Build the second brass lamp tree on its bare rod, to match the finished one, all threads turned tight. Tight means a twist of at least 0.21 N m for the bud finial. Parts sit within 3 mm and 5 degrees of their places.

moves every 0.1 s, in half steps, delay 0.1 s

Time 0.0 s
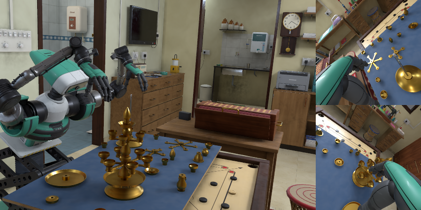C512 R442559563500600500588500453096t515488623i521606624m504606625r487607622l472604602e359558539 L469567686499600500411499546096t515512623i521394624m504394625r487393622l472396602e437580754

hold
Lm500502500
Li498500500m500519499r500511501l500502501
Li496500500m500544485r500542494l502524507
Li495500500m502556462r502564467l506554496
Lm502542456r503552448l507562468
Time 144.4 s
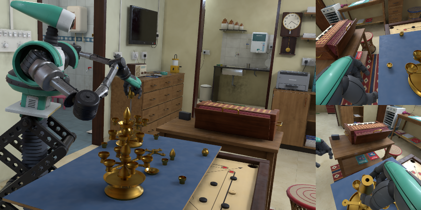C512 R468572659483586547595501532017t515525624i515570625m506544563r490542556l478542551e433567552 L466585718502593464400500493029t515483624i515423625m506457574r490460566l479461559e364524763

R503578497
R502580498e479524493
R502574498e481520494
R502564498
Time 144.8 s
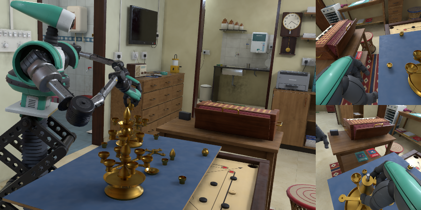C512 R468588659483586547595501532017t515525624i515570625m506544563r490542556l478542551e428573550 L466584718503593464400500493029t515483624i515423625m506457574r490460566l479461559e364524763

R502548498
R503538497
R503528497
R500522498
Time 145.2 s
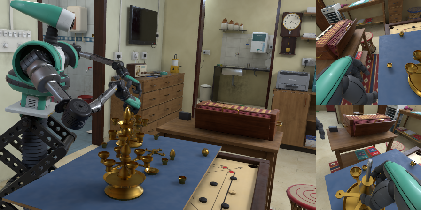C512 R468597658483586547595501532017t515524624i515570625m506544563r490542556l478542551e424576549 L466584718503593464400500493029t515483624i515423625m506457574r490460566l479461559e364524763

R502512498
hold
hold
hold
Rt501510498i502490498
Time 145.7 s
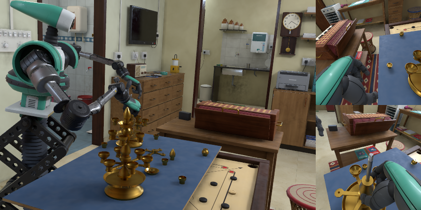C512 R468600659483586547595501532018t515524624i515570625m506544563r490542556l478542551e423577549 L466584718503593464400500493029t515483624i515423625m506457574r490460566l479461559e364524763

R501498496t500501500i500500501
Rt500499500i500501500
R503494495t500499500i500501500
R508478483t500498500i500501499
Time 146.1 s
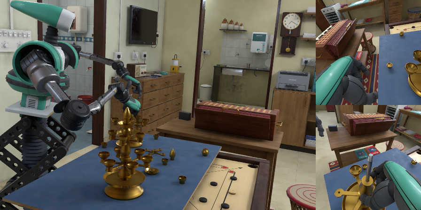C512 R468599658483586547595501532020t514523624i515572626m506544563r490542556l478542551e423577548 L466584718503593464400500493029t515483624i515423625m506457574r490460566l479461559e364524763

R511460468500502500500t500501500i500499500
R516448442500506500500t501494500i500504500m500500501r500500501l500500501
R523446421498510500500t501489500i500510500m500499505r500499504
R529452404498514502500m500499507l501498505
